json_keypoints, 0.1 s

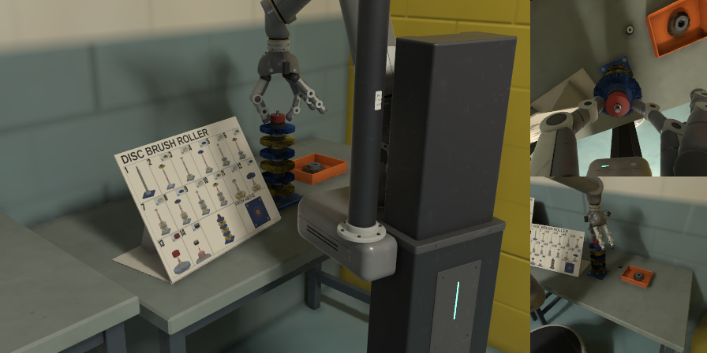R 539 -2 257, 0 0 -100, -14 -99 0, 45, tips 0 -36 176, 30 118 162, 0 33 178, -30 121 160. Base. Camera -873 792 651, 83 -44 -34, -47 -88 0
{"arm": {"points": [538.9, -1.7, 377.4, 543.5, 30.6, 257.4, 534.1, -34.2, 257.4], "thumb": [0.0, -35.9, 176.0], "index": [30.3, 118.2, 162.4], "middle": [0.0, 32.9, 177.5], "ring": [-30.3, 120.7, 160.4]}, "base": [0.0, 0.0, 0.000]}

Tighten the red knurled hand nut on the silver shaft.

{"arm": {"points": [539.8, -2.1, 377.3, 530.9, 29.2, 257.3, 548.6, -33.6, 257.3], "thumb": [0.0, -35.9, 176.2], "index": [30.3, 124.4, 157.7], "middle": [0.0, 33.4, 177.2], "ring": [-30.3, 124.8, 157.4]}, "base": [0.2, 0.0, 0.000]}
